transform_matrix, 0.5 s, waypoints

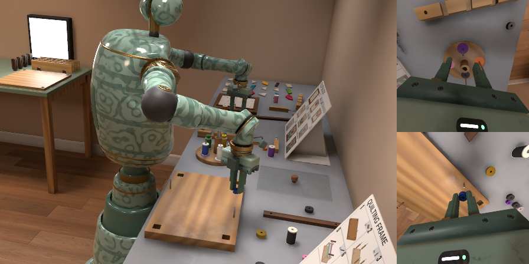R 279 -471 134, -1 -1 -100, 59 -81 0, 18. L 515 290 114, -2 0 -100, -69 72 1, 49. Base. Camera -117 -1552 778, 22 90 -38, 98 -21 6
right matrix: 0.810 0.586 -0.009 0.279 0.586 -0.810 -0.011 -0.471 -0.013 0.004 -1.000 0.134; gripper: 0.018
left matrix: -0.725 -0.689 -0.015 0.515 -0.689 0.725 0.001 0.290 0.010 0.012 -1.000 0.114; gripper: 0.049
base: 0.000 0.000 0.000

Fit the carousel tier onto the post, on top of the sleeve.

right matrix: 0.754 0.656 -0.004 0.314 0.656 -0.754 -0.006 -0.355 -0.006 0.002 -1.000 0.133; gripper: 0.014
left matrix: -0.861 -0.508 -0.007 0.539 -0.508 0.861 0.007 0.335 0.003 0.010 -1.000 0.087
